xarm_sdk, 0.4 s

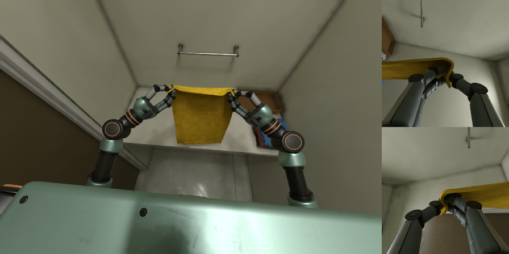R 490 -130 466, 62 74 26, 3 32 -95, 0, tips 0 -6 145, 12 3 147, -12 5 147. L 490 102 468, 63 -74 25, -3 30 95, 0, tips 0 10 146, 12 -5 147, -12 -4 146. Base. Head 5 57. Camera 132 -6 789, 54 5 -84, 9 -100 -1
right.set_servo_cartesian([490.5, -129.7, 465.7, -74.5, 10.2, -37.3])
right.set_gripper_position(0)
right.move_thumb(0.0, -6.2, 145.5)
right.move_index(11.5, 3.3, 147.0)
right.move_middle(-11.5, 5.4, 146.6)
left.set_servo_cartesian([489.6, 102.3, 467.9, 75.2, 9.7, 38.0])
left.set_gripper_position(0)
left.move_thumb(0.0, 10.0, 146.1)
left.move_index(11.5, -4.6, 147.4)
left.move_middle(-11.5, -3.5, 145.8)
base.move(0.0, 0.0, 0.0)
head.move(4.9, 57.0)

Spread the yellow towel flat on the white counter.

right.set_servo_cartesian([480.0, -117.8, 471.3, -74.5, 9.7, -37.4])
right.move_thumb(0.0, 24.0, 124.9)
right.move_index(11.5, -21.2, 132.5)
right.move_middle(-11.5, -18.5, 132.9)
left.set_servo_cartesian([479.3, 114.7, 470.4, 74.7, 9.8, 37.9])
left.move_thumb(0.0, -21.8, 125.7)
left.move_index(11.5, 20.9, 132.1)
left.move_middle(-11.5, 18.8, 132.3)
base.move(-41.6, 84.6, 0.1)
head.move(5.0, 57.0)
